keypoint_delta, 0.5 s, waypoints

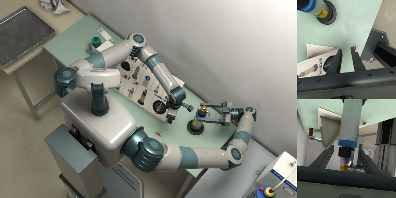R 396 1564 846, -92 34 22, -23 0 -97, 84. L 229 1599 817, 0 100 0, -31 1 -95, 30. Base. Camera 1761, 6 86 51, 100 -7 0

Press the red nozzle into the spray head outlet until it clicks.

R500500500 L428596488493500502507501496 B500500500
